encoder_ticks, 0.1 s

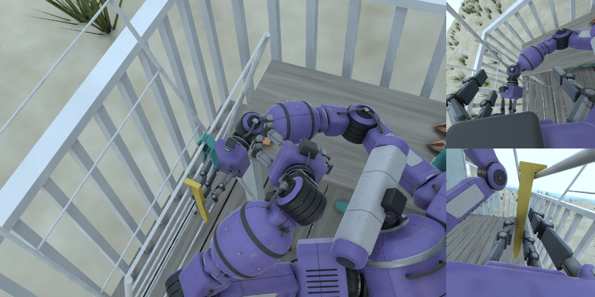R joints 135 21 -58 80 -25 47 -59, 435 397 967, -65 76 -1, 76 65 -6, 24. L joints 75 129 56 114 124 -93 21, 392 167 1151, 81 -28 -51, -52 -74 -42, 128. Torso joints 79. Camera -161 396 2054, 55 -7 -83, -33 -93 -14
3583,2289,1387,2954,1764,2586,1374,24,2906,3514,2684,3342,3457,990,2282,128,79

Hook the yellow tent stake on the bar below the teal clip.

3583,2288,1387,2951,1763,2586,1374,23,2906,3513,2684,3342,3457,990,2282,128,79
